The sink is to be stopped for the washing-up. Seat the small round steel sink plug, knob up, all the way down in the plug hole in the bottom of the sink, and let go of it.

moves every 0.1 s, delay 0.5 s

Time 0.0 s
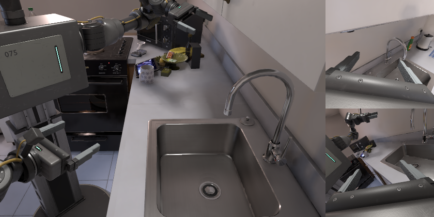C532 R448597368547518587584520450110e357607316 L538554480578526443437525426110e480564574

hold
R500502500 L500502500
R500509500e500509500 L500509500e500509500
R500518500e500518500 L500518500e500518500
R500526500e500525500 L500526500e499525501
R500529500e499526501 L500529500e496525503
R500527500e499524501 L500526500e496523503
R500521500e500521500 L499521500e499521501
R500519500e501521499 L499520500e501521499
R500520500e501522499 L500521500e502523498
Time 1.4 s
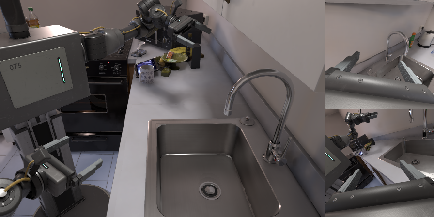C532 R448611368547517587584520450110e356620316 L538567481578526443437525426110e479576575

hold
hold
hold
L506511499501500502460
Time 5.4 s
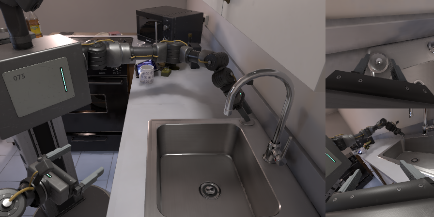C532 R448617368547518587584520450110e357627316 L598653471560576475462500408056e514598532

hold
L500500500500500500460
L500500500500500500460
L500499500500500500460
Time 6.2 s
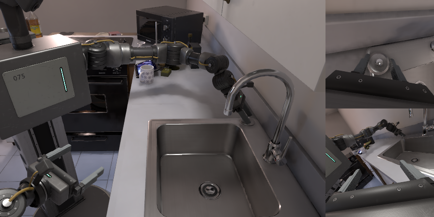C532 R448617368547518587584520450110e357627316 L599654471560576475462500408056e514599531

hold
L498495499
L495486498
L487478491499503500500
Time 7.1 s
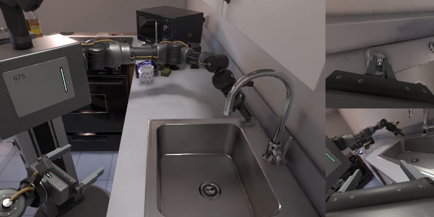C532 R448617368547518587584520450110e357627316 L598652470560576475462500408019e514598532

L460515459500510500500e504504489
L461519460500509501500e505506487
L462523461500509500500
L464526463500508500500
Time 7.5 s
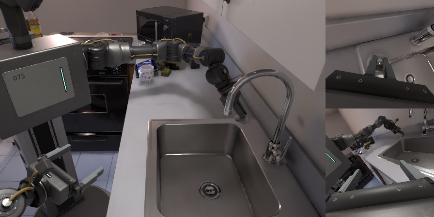C532 R448617368547518587584520450110e357627316 L587645460558576470453500412019e514596533

L466531465500507500500
L467534466499506501500
L469537469499506501500
L470540470500505500500
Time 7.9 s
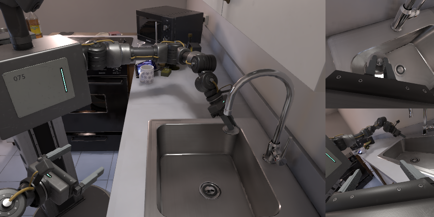C532 R448617368547518587584520450110e357628315 L572650444553576462442501419019e515598529

L473541474500504500500
L475542477
L480537483500501500500
L484530487500501500500
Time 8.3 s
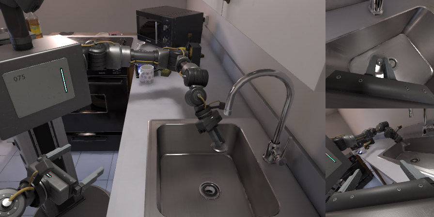C532 R448617368547518587584520450110e357628315 L557663429548576457433500425019e517607520

L491518492
L495510496
L498504499
L499501500
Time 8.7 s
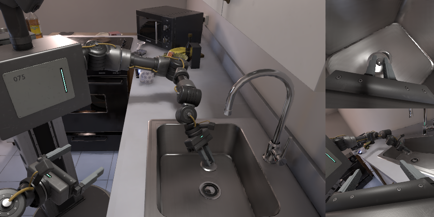C532 R448617368547518587584520450110e357628315 L547679419546576455430500429019e516617513

hold
hold
L506504495
L511509489
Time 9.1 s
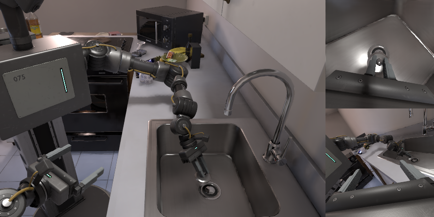C532 R448617368547518587584520450110e357628315 L543686416546576454430500429019e515620511

L516514484
L516517483
L513518487
L508518492
L504514497
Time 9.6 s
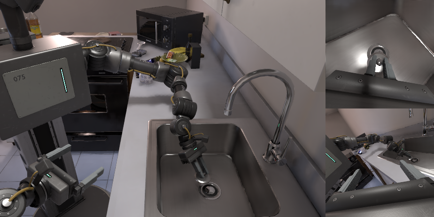C532 R448617368547518587584520450110e357628315 L544686415546576454430500429019e515620511

L501511499
L500508500
L500507500
hold
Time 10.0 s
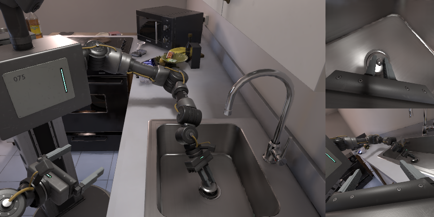C532 R448617368547518587584520450110e357628315 L550693409546576454429500429019e515624504

hold
hold
L500503500501500500537
L500501500
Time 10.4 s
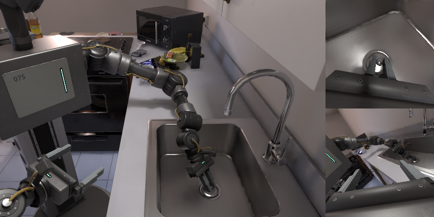C532 R448617368547518587584520450110e357628315 L551697408546576454430500429019e514626502

hold
L500498500
L497489503
L495478506
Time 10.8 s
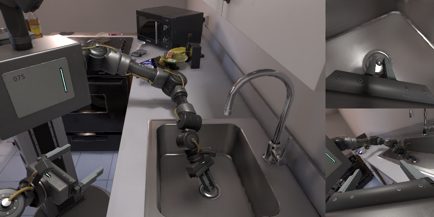C532 R448617368547518587584520450110e357628315 L551697408546576454430500429019e514626502

L493465510
L491456513e507474516
L489450516
L489448517
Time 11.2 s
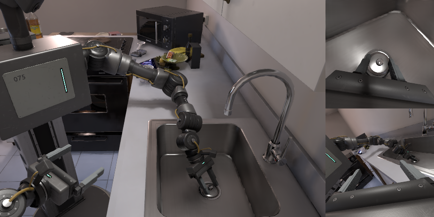C532 R448617368547518587584520450110e357628315 L551698408546576455430500429056e514626502

L490451518
L492455517
L493465513
L494475509
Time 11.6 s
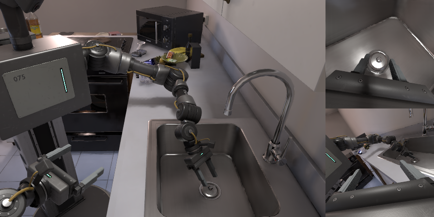C532 R448617368547517587584520450110e357627316 L548684412546576454430500429056e516617508

L497487505
hold
hold
hold
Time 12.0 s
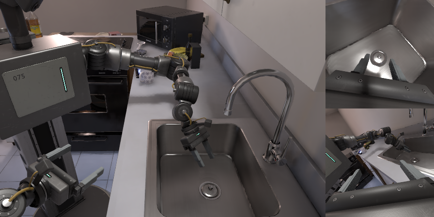C532 R448617368547517587584520450110e357627316 L544665419546576454430500429056e518608513

hold
hold
hold
hold
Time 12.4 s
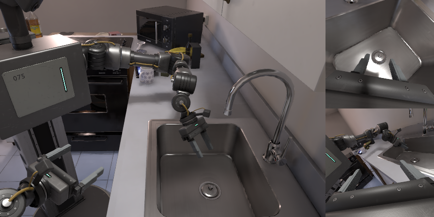C532 R448617368547517587584520450110e357627316 L543661421546576454430500429056e518606514

hold
hold
hold
hold
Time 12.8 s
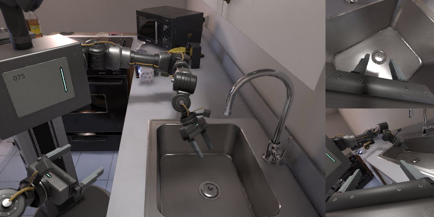C532 R448617368547518587584520450110e357627316 L543661421546576455430500429056e518606514

hold
hold
hold
hold
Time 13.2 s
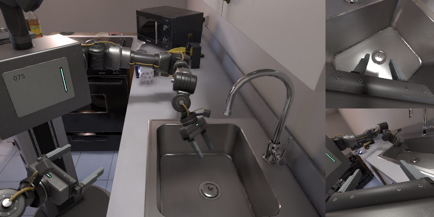C532 R448617368547518587584520450110e357627316 L543661421546576455430500429056e518606514

hold
hold
hold
hold
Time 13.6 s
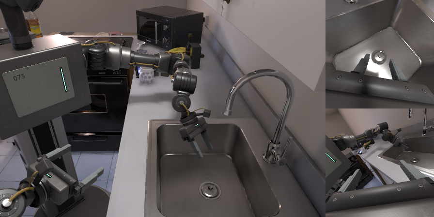C532 R448617368547518587584520450110e357627316 L543661421546576455430500429056e518606514

hold
hold
hold
hold
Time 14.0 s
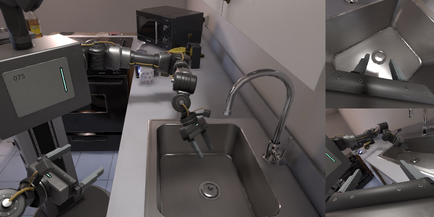C532 R448617368547518587584520450110e357627316 L543661421546576455430500429056e518606514

done
